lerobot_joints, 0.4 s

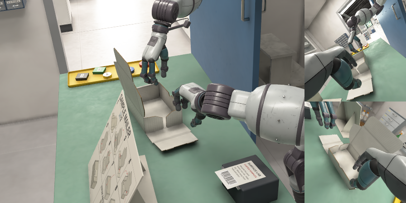R joints 51 64 -55 113 61 -59 17, 601 -286 977, -8 -4 -100, 87 48 -9, 37, tips 21 29 153, 30 86 155, 6 87 154. L joints 53 43 -59 99 107 -45 -55, 611 15 979, 5 -44 -90, -12 89 -44, 52, tips 21 -22 153, 30 -94 155, 6 -95 155. Torso joints 566. Base. Camera 1037 1036 1675, -25 -83 -50, -94 34 -9
{"right_j1.pos": 51.2, "right_j2.pos": 64.2, "right_j3.pos": -55.1, "right_j4.pos": 113.3, "right_j5.pos": 61.4, "right_j6.pos": -58.9, "right_j7.pos": 17.1, "right_grip.pos": 31, "right_thumb_x.pos": 21.1, "right_thumb_y.pos": 29.1, "right_thumb_z.pos": 153.4, "right_index_x.pos": 30.2, "right_index_y.pos": 86.5, "right_index_z.pos": 155.0, "right_middle_x.pos": 5.9, "right_middle_y.pos": 86.9, "right_middle_z.pos": 154.2, "left_j1.pos": 53.0, "left_j2.pos": 43.5, "left_j3.pos": -59.4, "left_j4.pos": 99.4, "left_j5.pos": 106.9, "left_j6.pos": -45.0, "left_j7.pos": -55.3, "left_grip.pos": 44, "left_thumb_x.pos": 21.0, "left_thumb_y.pos": -22.0, "left_thumb_z.pos": 153.4, "left_index_x.pos": 30.1, "left_index_y.pos": -94.1, "left_index_z.pos": 154.7, "left_middle_x.pos": 6.0, "left_middle_y.pos": -94.7, "left_middle_z.pos": 154.6, "t1.pos": 565.6, "forward.pos": 0.0, "left.pos": 0.0, "turn_left.pos": 0.0}

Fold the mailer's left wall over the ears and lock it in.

{"right_j1.pos": 50.7, "right_j2.pos": 62.2, "right_j3.pos": -55.9, "right_j4.pos": 116.7, "right_j5.pos": 50.2, "right_j6.pos": -67.3, "right_j7.pos": 40.0, "right_grip.pos": 31, "right_thumb_x.pos": 21.4, "right_thumb_y.pos": 29.6, "right_thumb_z.pos": 152.6, "right_index_x.pos": 30.2, "right_index_y.pos": 86.4, "right_index_z.pos": 155.1, "right_middle_x.pos": 5.9, "right_middle_y.pos": 86.8, "right_middle_z.pos": 154.3, "left_j1.pos": 53.1, "left_j2.pos": 43.5, "left_j3.pos": -59.4, "left_j4.pos": 99.4, "left_j5.pos": 106.8, "left_j6.pos": -45.0, "left_j7.pos": -55.2, "left_grip.pos": 44, "left_thumb_x.pos": 21.2, "left_thumb_y.pos": -22.1, "left_thumb_z.pos": 153.3, "left_index_x.pos": 30.1, "left_index_y.pos": -94.1, "left_index_z.pos": 154.6, "left_middle_x.pos": 6.0, "left_middle_y.pos": -94.7, "left_middle_z.pos": 154.5, "t1.pos": 565.4, "forward.pos": 0.0, "left.pos": -0.1, "turn_left.pos": 0.0}
